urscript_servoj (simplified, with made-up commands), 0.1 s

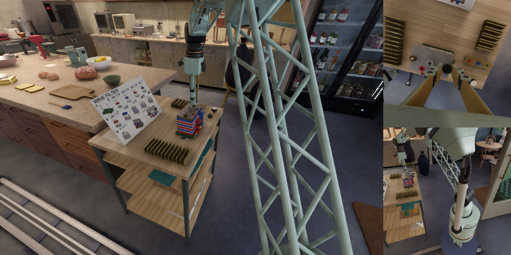R joints 5 37 81 0 62 118, 888 -72 1024, 0 0 -100, 84 -54 0, 32. Torso joints 21. Base. Head -16 37. Camera 64 185 1465, 77 -23 -60, -28 -96 0
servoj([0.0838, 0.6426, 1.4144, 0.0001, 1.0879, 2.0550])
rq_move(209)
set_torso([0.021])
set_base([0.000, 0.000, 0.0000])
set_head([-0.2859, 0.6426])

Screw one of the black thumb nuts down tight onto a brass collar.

servoj([0.0868, 0.6391, 1.4217, 0.0087, 1.0769, 2.4058])
rq_move(219)
set_base([0.000, 0.000, 0.0001])
set_head([-0.2839, 0.6435])
